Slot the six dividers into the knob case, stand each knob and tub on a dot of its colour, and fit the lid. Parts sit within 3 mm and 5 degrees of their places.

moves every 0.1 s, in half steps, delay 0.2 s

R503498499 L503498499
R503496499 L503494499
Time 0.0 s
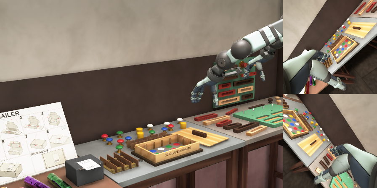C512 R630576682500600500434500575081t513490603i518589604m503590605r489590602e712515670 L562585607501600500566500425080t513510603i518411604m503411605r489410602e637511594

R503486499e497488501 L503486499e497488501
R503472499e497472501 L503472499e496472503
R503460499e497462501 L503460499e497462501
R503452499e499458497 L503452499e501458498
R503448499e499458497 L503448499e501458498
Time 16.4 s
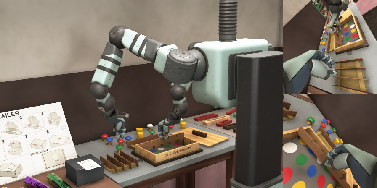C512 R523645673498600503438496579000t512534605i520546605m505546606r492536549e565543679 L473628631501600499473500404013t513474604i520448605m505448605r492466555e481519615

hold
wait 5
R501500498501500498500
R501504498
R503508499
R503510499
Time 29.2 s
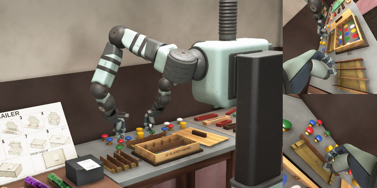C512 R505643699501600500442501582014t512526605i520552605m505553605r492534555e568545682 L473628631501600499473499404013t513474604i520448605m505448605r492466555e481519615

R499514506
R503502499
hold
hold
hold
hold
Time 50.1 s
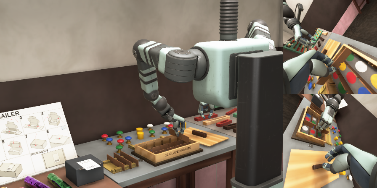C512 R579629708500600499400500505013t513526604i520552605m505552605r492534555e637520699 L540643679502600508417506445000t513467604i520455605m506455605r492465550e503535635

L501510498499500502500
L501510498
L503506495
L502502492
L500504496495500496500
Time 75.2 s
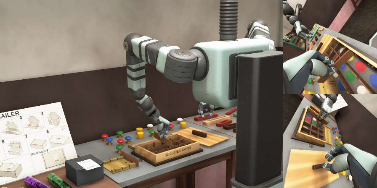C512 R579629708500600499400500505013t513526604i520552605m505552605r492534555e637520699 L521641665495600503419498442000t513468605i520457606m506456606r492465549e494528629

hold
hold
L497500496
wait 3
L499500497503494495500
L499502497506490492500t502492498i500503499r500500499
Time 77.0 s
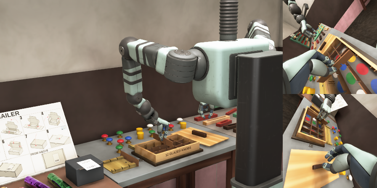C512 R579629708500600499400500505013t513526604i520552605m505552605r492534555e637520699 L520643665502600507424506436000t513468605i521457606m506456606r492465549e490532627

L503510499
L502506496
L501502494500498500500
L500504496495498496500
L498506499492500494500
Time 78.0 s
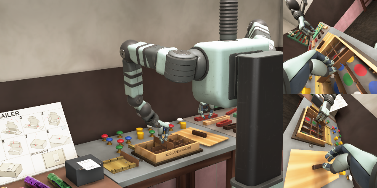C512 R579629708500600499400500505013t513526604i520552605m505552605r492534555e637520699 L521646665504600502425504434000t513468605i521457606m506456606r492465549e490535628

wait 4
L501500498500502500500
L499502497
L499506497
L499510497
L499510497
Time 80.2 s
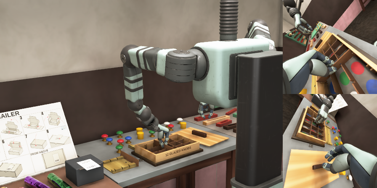C512 R579629708500600499400500505013t513526604i520552605m505552605r492534555e637520699 L521653665504600502423504436000t514467604i521458606m507457605r492465549e491542629

L501508498
hold
hold
Lm501511494r500500499
hold
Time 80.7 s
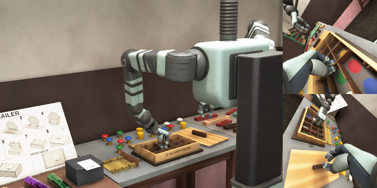C512 R579629708500600499400500505013t513526604i520552605m505552605r492534555e637520699 L521655665504600502423504436000t513468604i521459605m503457605r492464548e491544629

Lt503480491i496508496m501509495
Lt501493498i499503499m502503499
Lt501500500i500499500m501500500r500500501
Lm501499500
Lt500500499i500499501m500499500
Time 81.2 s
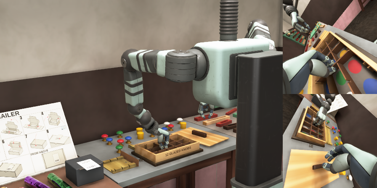C512 R579629708500600499400500505013t513526604i520552605m505552605r492534555e637520699 L521655665504600502423504436000t513469605i521458606m503457605r492464547e491544629

Lt500500499i500498501m500498500
Lt500502500i500496501m499496500
Lt499506500i499491500m500493500r500501502
Lt499506500i500489500m501493500r500501504
Lt500503500i499492500m502496500r500502505
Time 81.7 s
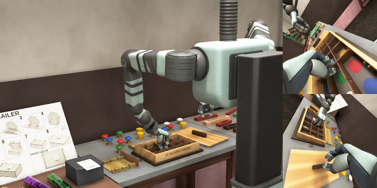C512 R579629708500600499400500505013t513526604i520552605m505552605r492534555e637520699 L521656665504600502423504436006t513472605i521454606m502452605r492464548e491544629

Lt500499500i499497499m502498500r500501505
Lr500501504
L499494497
L499472497
L496448494
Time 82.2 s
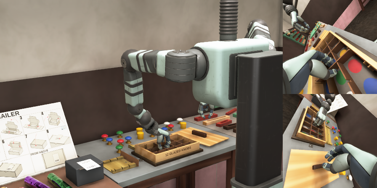C512 R579629708500600499400500505013t513526604i520552605m505552605r492534555e637520699 L521656665504600502423504436013t513474605i520448605m505448605r492466555e491544629

L475434482
L452436466497502501500
L428458451497504501500
L412480443498506504500
L406494441498506504500
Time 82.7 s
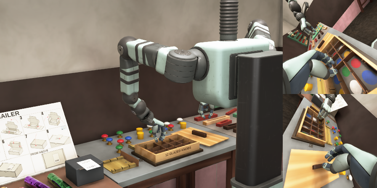C512 R579629708500600499400500505013t513526604i520552605m505552605r492534555e637520699 L511641659503600501423503437013t513474605i520448605m505448605r492466555e486529623

L406500441496506503500
L408508442498506504500
L415518445498504504500
L442530459
L469536477499502502500
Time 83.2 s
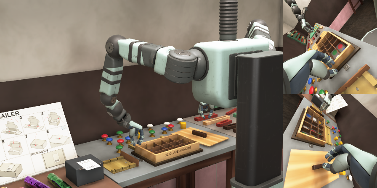C512 R579629708500600499400500505013t513526604i520552605m505552605r492534555e637520699 L486642643500600499419499441013t513474605i520448605m505448605r492466555e476530613

L489524490
hold
L502498501
hold
hold
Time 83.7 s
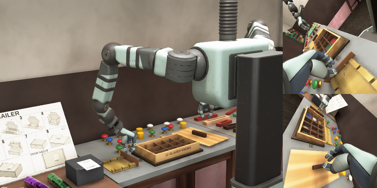C512 R579629708500600499400500505013t513526604i520552605m505552605r492534555e637520699 L482647640499600498419498442013t513474605i520448605m505448605r492466555e474535611

hold
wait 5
L503498499
hold
hold
hold
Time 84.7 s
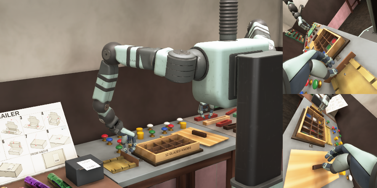C512 R579629708500600499400500505013t513526604i520552605m505552605r492534555e637520699 L482647640499600499419498442013t513474605i520448605m505448605r492466555e474535612

L503516499
L504530497
L504534497
L501530498
L501518498
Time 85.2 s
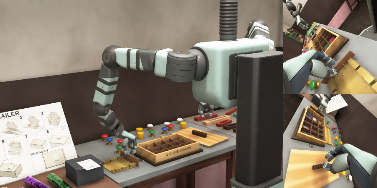C512 R579629708500600499400500505013t513526604i520552605m505552605r492534555e637520699 L482653640499600498419498442013t513474605i520448605m505448605r492466555e474540612

L501504498500502500500
hold
hold
Lt500498500m500502500
Lt500495500i500504500m500505500
Lt500495500
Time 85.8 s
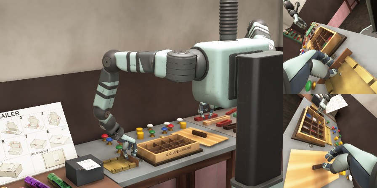C512 R579629708500600499400500505013t513526604i520552605m505552605r492534555e637520699 L482655640499600498418498443013t513473605i520448605m505448605r492466555e474543612

Lt500495500m500505500
Lt500495500i500504500m500505500
Lt500495500i500504500m500505500
L501498498t500499500i500504500m500502500
L501492498t500500499i500505500m500500499
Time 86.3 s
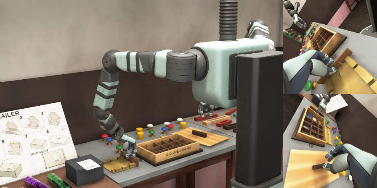C512 R579629708500600499400500505013t513526604i520552605m505552605r492534555e637520699 L482655640499600498418498443001t513468605i520453605m505454606r492466555e474542612

L501482498t500495498i500500499m500503498
L502466496t501490497i499501499m500505498r500500498e498468495
L506452501m500504499e499454493
L525442512i499502499r500500497e514444509
L548440525501500503500i500504499e526442521
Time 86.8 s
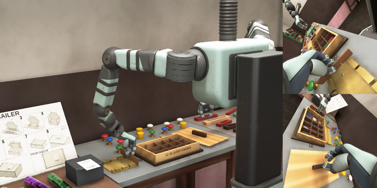C512 R579629708500600499400500505013t513526604i520552605m505552605r492534555e637520699 L483650640499600498418498442000t513467605i520454605m505456605r492466554e474535611

L569460537503500504500t500493498r500500498
L583480545505500503500
L583494545504498502500r500500498
L576502545504498502500
L560508532504500502500
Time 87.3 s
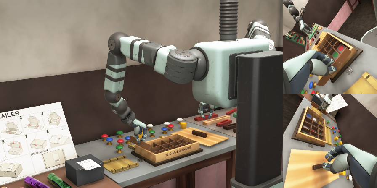C512 R579629708500600499400500505013t513526604i520552605m505552605r492534555e637520699 L499639650497600501419498442000t513467605i520454605m505455606r492466551e483525620

L540512519r500499499
L520508509
hold
hold
hold
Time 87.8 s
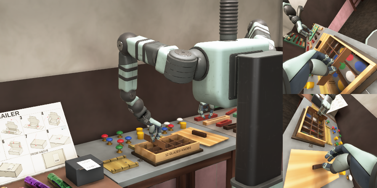C512 R579629708500600499400500505013t513526604i520552605m505552605r492534555e637520699 L511641658496600502419498442000t513467605i520454605m505455606r492465549e488527625

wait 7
L499500497
hold
hold
L499498497
hold
hold
L499502497502504496500
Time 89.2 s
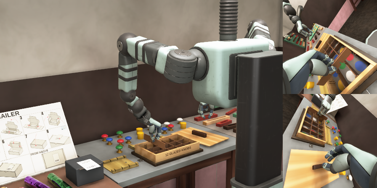C512 R579629708500600499400500505013t513526604i520552605m505552605r492534555e637520699 L510641657496600503419498442000t513467605i520454605m505455606r492465549e488527624

L499504497503508493500
L499506497504508491500
L497508496504508491500
L499508497503506493500
L499510497
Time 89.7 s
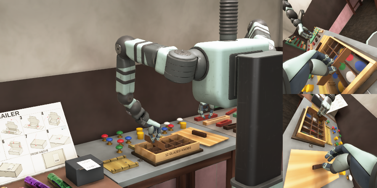C512 R579629708500600499400500505013t513526604i520552605m505552605r492534555e637520699 L510643657503600505415505447000t513467605i520454605m505455606r492465549e485531623

L502506496
L503504495
L502504496495500497500
L501506498492500494500
L500504500494500495500
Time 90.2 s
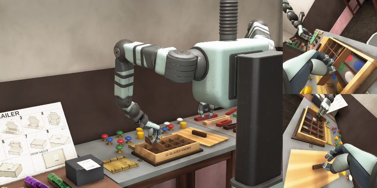C512 R579629708500600499400500505013t513526604i520552605m505552605r492534555e637520699 L510645657505600504415506448000t513467605i520454605m505455606r492465549e485534623

hold
hold
hold
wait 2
Li499504498r500499499
hold
